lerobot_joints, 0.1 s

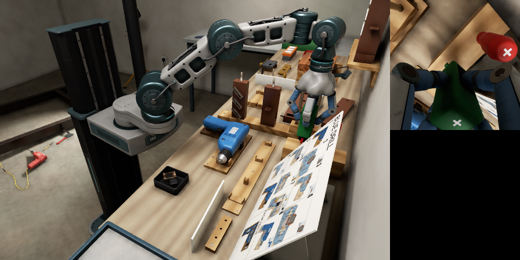R joints 6 -45 46 47 40 87 83, 633 242 183, 1 -3 -100, 12 -99 3, 35, tips 0 -26 155, 26 0 156, 0 28 157, -28 0 157. Torso joints 575. Base. Camera 803 -538 624, -53 65 -55, 79 61 -3
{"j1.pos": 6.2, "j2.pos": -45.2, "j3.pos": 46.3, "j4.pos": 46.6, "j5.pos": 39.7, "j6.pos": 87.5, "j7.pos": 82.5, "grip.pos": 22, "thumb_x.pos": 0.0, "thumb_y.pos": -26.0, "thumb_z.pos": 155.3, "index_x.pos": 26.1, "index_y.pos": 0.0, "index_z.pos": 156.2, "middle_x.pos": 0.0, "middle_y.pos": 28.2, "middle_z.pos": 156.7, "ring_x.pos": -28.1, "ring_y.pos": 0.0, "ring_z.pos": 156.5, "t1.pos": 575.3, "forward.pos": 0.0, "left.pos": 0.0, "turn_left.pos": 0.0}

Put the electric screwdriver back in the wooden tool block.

{"j1.pos": 5.2, "j2.pos": -44.0, "j3.pos": 45.5, "j4.pos": 47.7, "j5.pos": 39.6, "j6.pos": 87.1, "j7.pos": 82.6, "grip.pos": 24, "thumb_x.pos": 0.0, "thumb_y.pos": -29.1, "thumb_z.pos": 155.3, "index_x.pos": 29.2, "index_y.pos": 0.0, "index_z.pos": 156.2, "middle_x.pos": 0.0, "middle_y.pos": 31.3, "middle_z.pos": 156.7, "ring_x.pos": -31.2, "ring_y.pos": 0.0, "ring_z.pos": 156.5, "t1.pos": 575.2, "forward.pos": 0.0, "left.pos": 0.0, "turn_left.pos": 0.0}
